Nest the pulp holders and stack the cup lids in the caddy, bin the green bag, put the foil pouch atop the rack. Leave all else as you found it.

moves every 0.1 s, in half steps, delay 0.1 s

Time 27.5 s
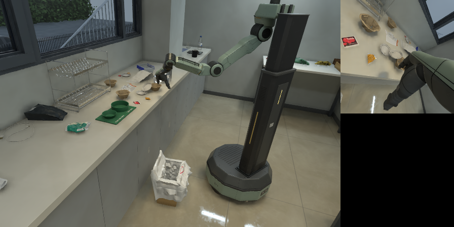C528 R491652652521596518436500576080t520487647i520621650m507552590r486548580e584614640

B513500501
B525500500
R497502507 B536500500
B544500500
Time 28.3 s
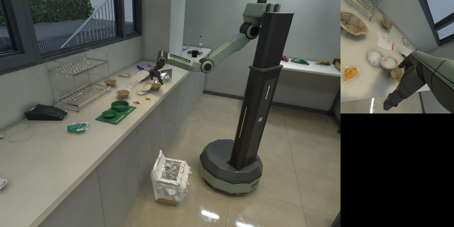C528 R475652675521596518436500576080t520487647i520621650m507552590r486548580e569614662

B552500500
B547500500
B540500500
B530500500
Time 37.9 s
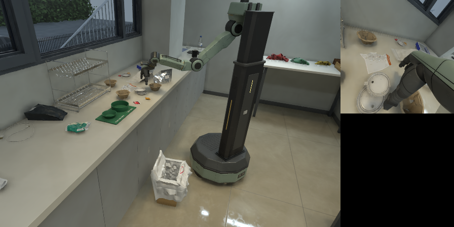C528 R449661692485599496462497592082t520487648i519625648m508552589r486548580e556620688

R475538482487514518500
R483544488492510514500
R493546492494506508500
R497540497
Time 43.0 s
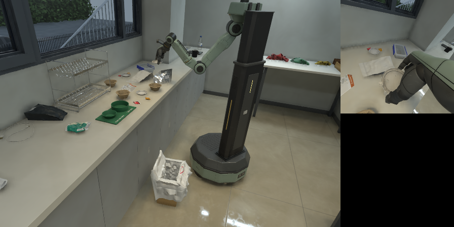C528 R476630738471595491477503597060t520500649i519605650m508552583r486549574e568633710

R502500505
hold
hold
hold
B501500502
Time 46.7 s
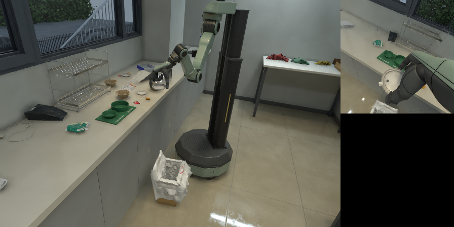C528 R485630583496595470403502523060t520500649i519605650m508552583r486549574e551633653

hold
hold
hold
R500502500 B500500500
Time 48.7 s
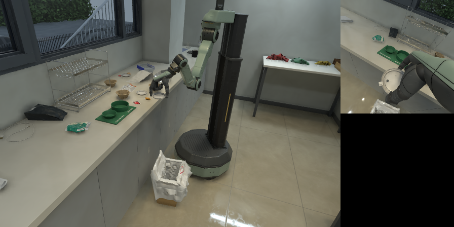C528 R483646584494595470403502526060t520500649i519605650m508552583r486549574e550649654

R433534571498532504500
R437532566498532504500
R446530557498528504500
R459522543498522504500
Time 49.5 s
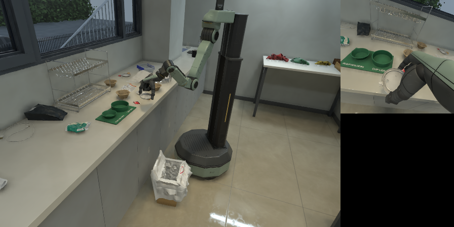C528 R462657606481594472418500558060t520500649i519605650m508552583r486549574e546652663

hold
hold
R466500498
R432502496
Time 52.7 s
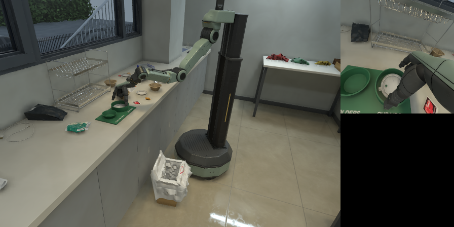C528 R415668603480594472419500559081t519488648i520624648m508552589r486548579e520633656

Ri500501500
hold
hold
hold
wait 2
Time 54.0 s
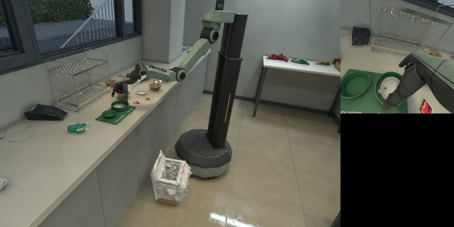C528 R416660604479594472419500559082t520487648i520625648m508552589r486548580e520632656

R517476578497496503500
R521488590497496501500
R522492593497494501500
R522492593497494501500
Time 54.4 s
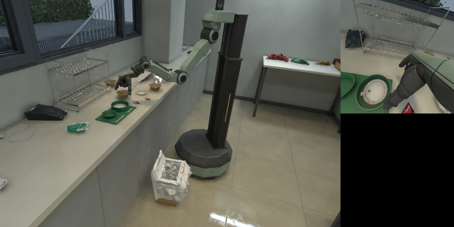C528 R420655622479593469417500556082t520487648i520625648m508552589r486548580e523641666

R522494593497494501500
R522494593497494503500
R520494592497496503500
R520492592497496501500
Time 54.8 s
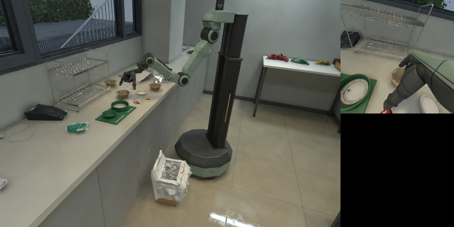C528 R424653643478591465415500552082t520487648i520625648m508552589r486548580e529650679

R520492588497494501500
R517494578497494501500
R515496559497496501500
R510498542
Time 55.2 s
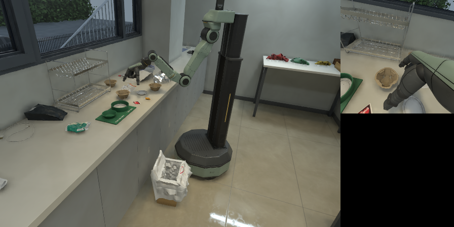C528 R428652661479590462413500549082t520487648i520625648m508552589r486548580e534655689

R505498524
R503498512500500500500
hold
R499500502
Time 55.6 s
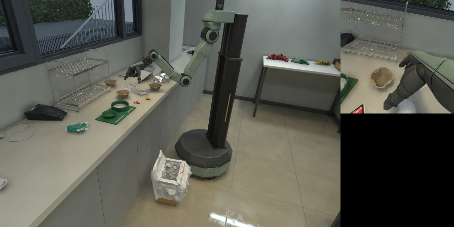C528 R429651666479590462412500548082t520487648i520625648m508552589r486548580e535656692

hold
hold
R487508490500510500500
R472516479500522500500
R462522468500532500500
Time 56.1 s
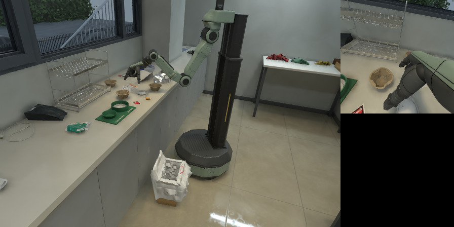C528 R428652665477590462414500551082t520487647i520625648m508552589r486548580e535655692

R457524463500536500500
R455524464500536500500
R456524467500536500500
R466534474502528501500
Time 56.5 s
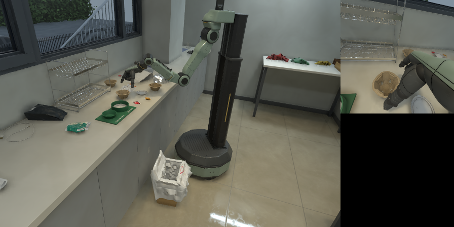C528 R418657658469590469430501571082t520487648i520625648m508552589r486548580e529651684

R478544481502518501500
R490548489500510500500
R497542497
R501534503
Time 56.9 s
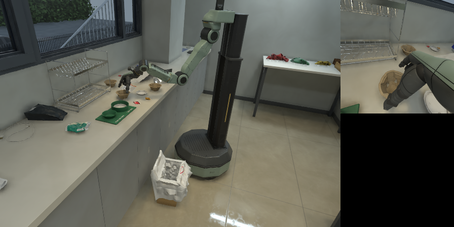C528 R413666654465590475442500582082t520487648i520625648m508552589r486548580e526648679

R501524503
R500516500
R500508500
hold
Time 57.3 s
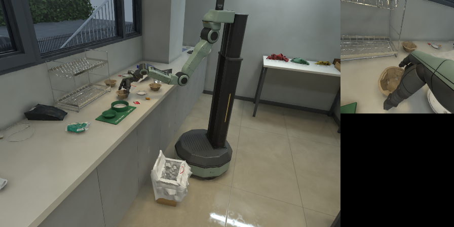C528 R413672654465590475442500582082t520487648i520625648m508552589r486548580e528649680

hold
hold
Rt500508501i500497501
Rt500511501i500493502
Rt500508501i500491502
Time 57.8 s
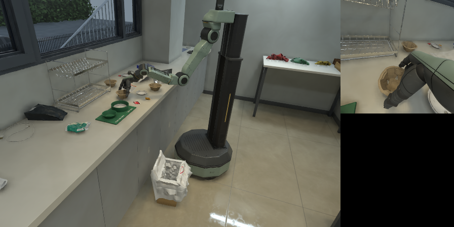C528 R413672654465590475442500582077t520492648i520623649m508552589r486548580e528649680

Rt500501500i500495501
Rt500504501m500500499r500500498
Rm500500497r500500497
Rt500507501i500497501m500500496r500500496
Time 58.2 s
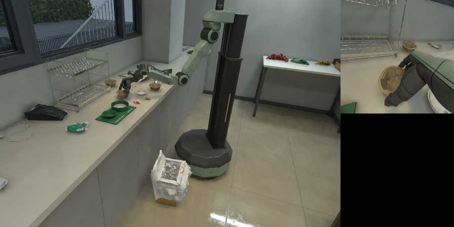C528 R413672654465590475442500582072t519494648i520619650m508552589r486548579e528649680

Rm500500496r500500497
Ri500495501m500500497r500501497
hold
hold
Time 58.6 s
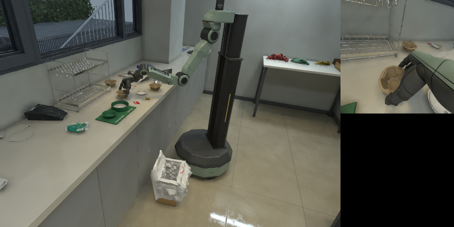C528 R413672654465590475442500582070t519496649i520619650m508552584r486549574e528649680

R501470498
R503438493500498500500
R507424470501494498500
R511428446500490496500
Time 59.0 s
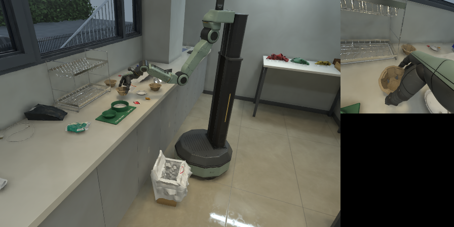C528 R413664652465590474441500581070t519497649i520619650m508552583r486549574e527648679

R515440423501486494500
R515456413501484494500
R518468407501484494500
R521474404501484492500
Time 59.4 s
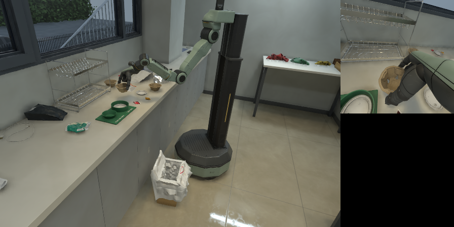C528 R417652635472591471433502574069t519497649i520618650m508552583r486549574e522642671

R521476404500484491500
R519478405499482493500
R518490412501482494500
R516502420501486494500
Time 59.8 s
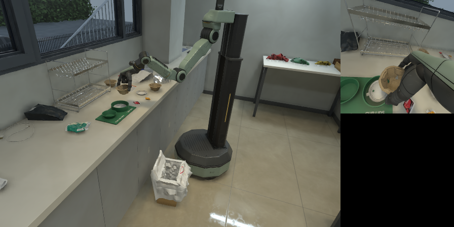C528 R422647613481593469424506565069t519497649i520618650m508552583r486549574e520635660

R513512438498490495500
R508516458499492497500
R504514477
R502508490498498499500
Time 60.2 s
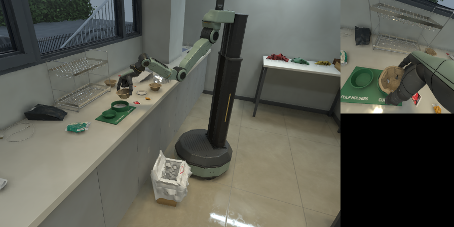C528 R425650601486594468420508559069t519497649i520618650m508552583r486549574e520631654

R502502496498498499500
hold
Rt501504501m500500499r500500499
hold
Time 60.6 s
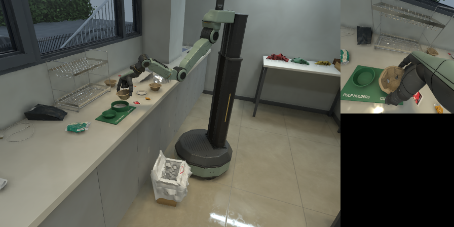C528 R425650600487594468419509559068t519497649i520618650m508552583r486549574e520631654

R497500497500498500500
R482504477498490504500
R463508450497480507500
R448510430496472509500
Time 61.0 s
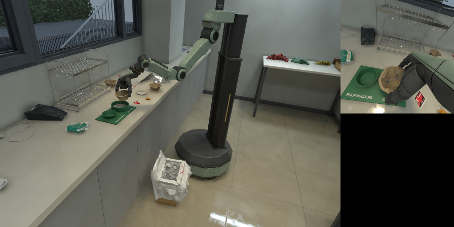C528 R423651596487593466416508554068t520498649i520618650m508552583r486549573e520630653

R443510422493466510500
R447508428493468510500
R453506439495474511500
R458510446496478509500
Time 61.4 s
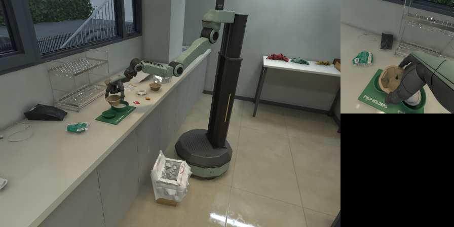C528 R411653580490591461405504532068t520498649i520618650m508552583r486549573e513620649

R468524459495482506500
R479538473496488505500
R490544489
R497544497
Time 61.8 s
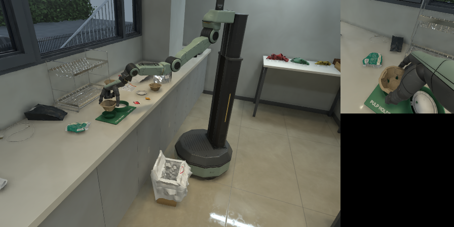C528 R405660571492590458402501521068t520498649i520618650m508552583r486549573e508610647

R500540500
R500536500499500502500
R500528500t499503500i500496501
R500518500
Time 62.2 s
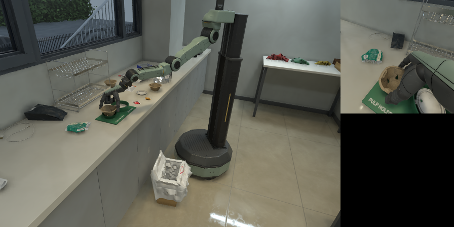C528 R405668571491590457402500521068t520498649i520618650m508552583r486549573e508609646

R500510500
R499506502
hold
hold
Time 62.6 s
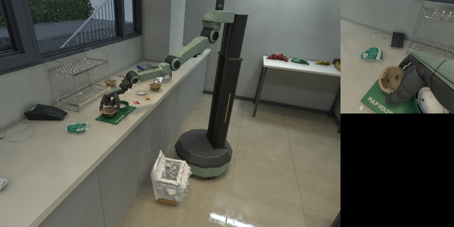C528 R405671571491590457402500521067t519498649i520617650m508552583r486549573e507608646

hold
Ri500498500
Rt500501500i500499500
Rt500499500i500501500
hold
Rt500499500i500501500
Rt500499500i500501500
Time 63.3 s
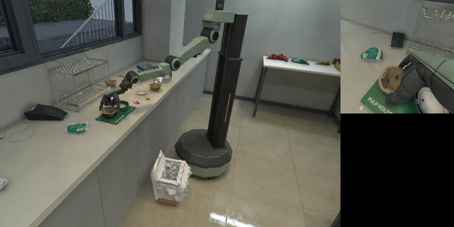C528 R405670571491590457402500521070t519496649i520619650m508552583r486549573e507608646

Rt500496500i500503499
Rt500491499i500506499m500500502r500500502
Rm500500505r500499504
Ri500502499m500500505r500499505
Rm500500504r500500504
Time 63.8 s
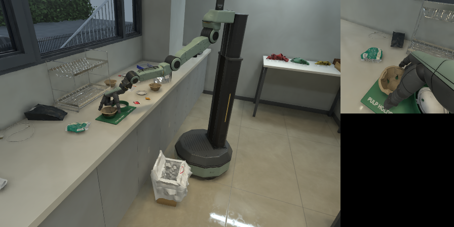C528 R405671571491590457402500521082t519488648i520625648m508552586r486549576e507608646

hold
hold
Ri500505498m500500501r500500501
Ri500507498
hold
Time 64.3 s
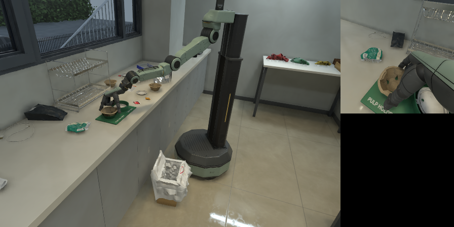C528 R405670571491590457402500521080t519487648i520621650m508552589r486549579e507608646

Ri500505498
Ri500501500
hold
hold
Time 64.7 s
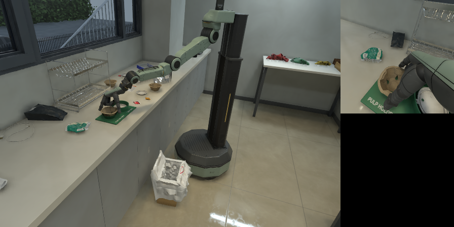C528 R405671571491590457402500521082t519487648i520624649m508552589r486549580e507608646

hold
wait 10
R502468501
R505438504
R512444512499504502500
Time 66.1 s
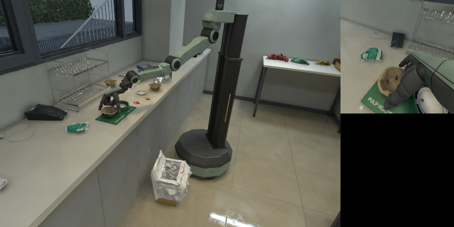C528 R405668571491590457402500521082t519487648i520625648m508552589r486549580e508610647

R522464523499506502500
R525474527499508502500
R525476527501508503500
R531478534500510504500
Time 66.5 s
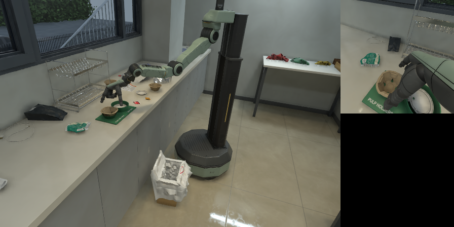C528 R409658576487589457403499525082t519487648i520625648m508552589r486549580e513620650

R541480545500512504500
R548482550500514504500
R553482557499516506500
R561486565499518506500
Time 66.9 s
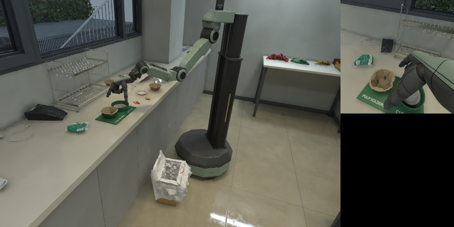C528 R417653585480589458406495534082t519487648i520625648m508552589r486549580e521632655

R565488571499520506500
R569490575499522508500
R572494579500522509500
R572496579500522509500
